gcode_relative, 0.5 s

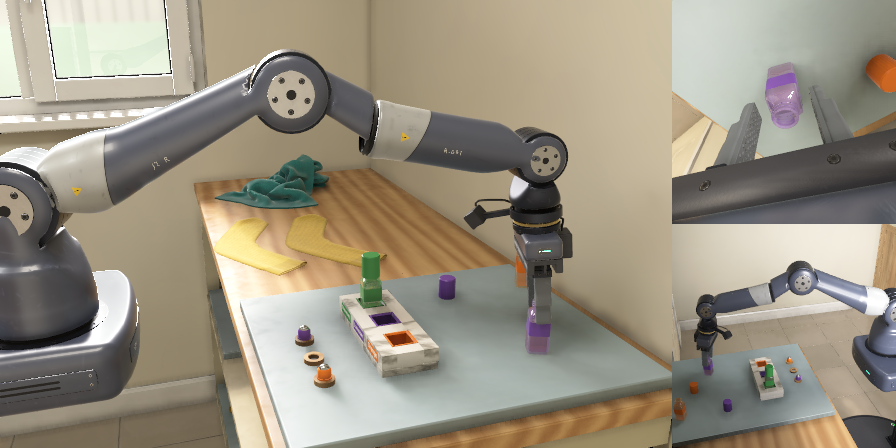R 740 -123 91, 10 -4 -99, 37 93 0, 48. Base. Camera 239 -863 497, 25 92 -31, 96 -27 -2

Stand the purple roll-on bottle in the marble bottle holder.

G91 G1 X1.8 Y-0.5 Z-24.0 A-0.1 B-0.4 C0.0 S7.9
